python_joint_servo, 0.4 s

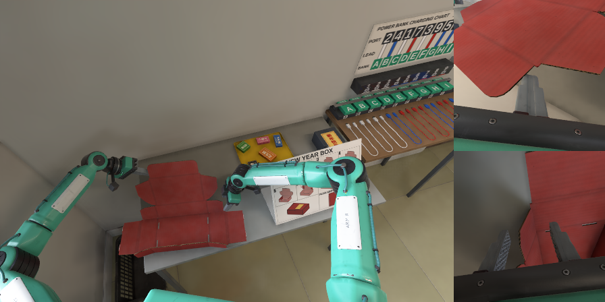R joints 90 25 -118 88 104 -44 -33, 612 -43 880, 0 36 -93, -100 3 1, 55. L joints 75 51 -77 77 116 -62 13, 716 268 1029, 18 -66 -73, 12 75 -65, 0. Torso joints 700. Base. Camera 101 -42 1872, 63 -3 -78, -12 -99 -5
right.servo_j([1.573, 0.430, -2.063, 1.538, 1.820, -0.760, -0.579])
right.gripper.move(0.055)
left.servo_j([1.311, 0.883, -1.351, 1.346, 2.027, -1.090, 0.233])
left.gripper.move(0.000)
torso.move(0.700)
base.move(0.000, 0.000, 0.000)

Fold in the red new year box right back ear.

right.servo_j([1.547, 0.416, -2.050, 1.484, 1.847, -0.777, -0.686])
left.servo_j([1.306, 0.882, -1.352, 1.345, 2.027, -1.086, 0.229])
torso.move(0.704)
